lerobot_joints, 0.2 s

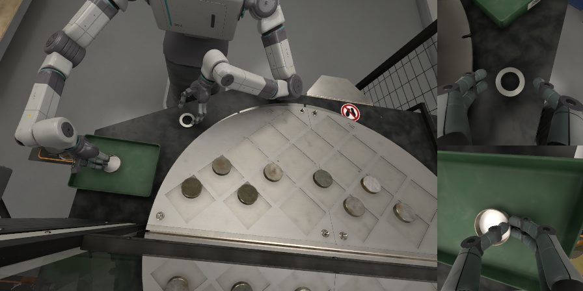R joints 78 38 -45 64 -112 92 -85, 739 -277 24, 15 21 -97, 18 -97 -18, 1, tips 0 -11 145, 12 6 146, -12 8 146. L joints 58 35 -45 130 -134 90 -69, 493 21 62, 48 -36 -80, -70 -71 -10, 79, tips 0 49 146, 12 -47 147, -12 -48 147. Torso joints 151. Camera 895 100 880, -32 7 -94, -10 99 11
{"right_j1.pos": 77.9, "right_j2.pos": 38.1, "right_j3.pos": -45.5, "right_j4.pos": 64.1, "right_j5.pos": -111.8, "right_j6.pos": 91.6, "right_j7.pos": -84.6, "right_grip.pos": 1, "right_thumb_x.pos": 0.0, "right_thumb_y.pos": -11.1, "right_thumb_z.pos": 145.3, "right_index_x.pos": 11.5, "right_index_y.pos": 6.3, "right_index_z.pos": 145.5, "right_middle_x.pos": -11.5, "right_middle_y.pos": 7.8, "right_middle_z.pos": 146.0, "left_j1.pos": 57.9, "left_j2.pos": 35.4, "left_j3.pos": -44.7, "left_j4.pos": 130.3, "left_j5.pos": -133.8, "left_j6.pos": 90.3, "left_j7.pos": -69.3, "left_grip.pos": 63, "left_thumb_x.pos": 0.0, "left_thumb_y.pos": 48.8, "left_thumb_z.pos": 145.7, "left_index_x.pos": 11.5, "left_index_y.pos": -47.4, "left_index_z.pos": 146.6, "left_middle_x.pos": -11.5, "left_middle_y.pos": -47.8, "left_middle_z.pos": 146.7, "t1.pos": 151.4}

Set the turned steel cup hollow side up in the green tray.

{"right_j1.pos": 77.9, "right_j2.pos": 38.1, "right_j3.pos": -45.5, "right_j4.pos": 64.1, "right_j5.pos": -111.9, "right_j6.pos": 91.6, "right_j7.pos": -84.6, "right_grip.pos": 8, "right_thumb_x.pos": 0.0, "right_thumb_y.pos": -15.1, "right_thumb_z.pos": 145.3, "right_index_x.pos": 11.5, "right_index_y.pos": 11.8, "right_index_z.pos": 146.0, "right_middle_x.pos": -11.5, "right_middle_y.pos": 14.3, "right_middle_z.pos": 146.5, "left_j1.pos": 57.9, "left_j2.pos": 35.4, "left_j3.pos": -44.7, "left_j4.pos": 130.3, "left_j5.pos": -133.8, "left_j6.pos": 90.3, "left_j7.pos": -69.3, "left_grip.pos": 63, "left_thumb_x.pos": 0.0, "left_thumb_y.pos": 49.1, "left_thumb_z.pos": 145.7, "left_index_x.pos": 11.5, "left_index_y.pos": -47.3, "left_index_z.pos": 146.6, "left_middle_x.pos": -11.5, "left_middle_y.pos": -48.1, "left_middle_z.pos": 146.7, "t1.pos": 151.4}
